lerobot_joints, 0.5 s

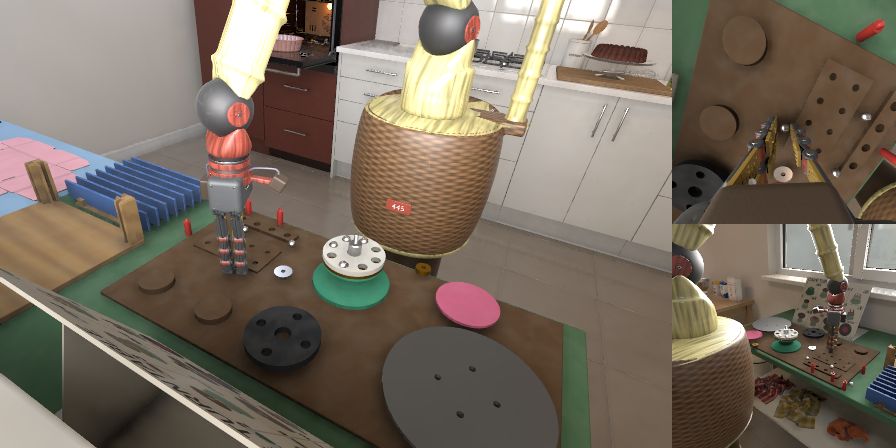R joints 22 29 37 88 1 26 43, 549 -202 38, 1 1 -100, -91 -41 -1, 21. Torso joints 250. Camera 998 178 483, -78 -33 -53, -43 90 7
{"j1.pos": 21.6, "j2.pos": 29.2, "j3.pos": 36.7, "j4.pos": 87.8, "j5.pos": 1.1, "j6.pos": 25.8, "j7.pos": 43.3, "grip.pos": 16, "t1.pos": 250.4}

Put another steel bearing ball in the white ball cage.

{"j1.pos": 20.3, "j2.pos": 30.6, "j3.pos": 35.9, "j4.pos": 85.9, "j5.pos": 1.0, "j6.pos": 27.0, "j7.pos": 44.7, "grip.pos": 16, "t1.pos": 250.4}
